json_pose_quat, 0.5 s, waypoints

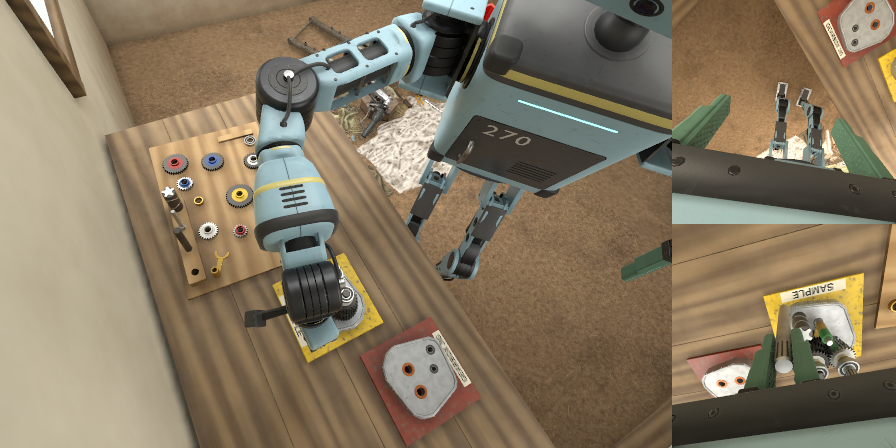R 581 -295 949, 0 0 -100, -67 -75 0, 17. L 395 177 1181, 0 0 -100, 0 -100 0, 110. Base. Camera 724 -252 1624, -47 -9 -88, -34 93 9
{"right": {"position": [0.581, -0.295, 0.949], "rotation": [0.001, -0.934, 0.357, 0.002], "gripper": 0.017}, "left": {"position": [0.395, 0.177, 1.181], "rotation": [0.001, -1.000, -0.001, 0.001], "gripper": 0.110}, "base": [0.000, 0.000, 0.000]}

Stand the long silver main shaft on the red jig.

{"right": {"position": [0.581, -0.104, 0.951], "gripper": 0.000}, "left": {"position": [0.394, 0.177, 1.181]}}
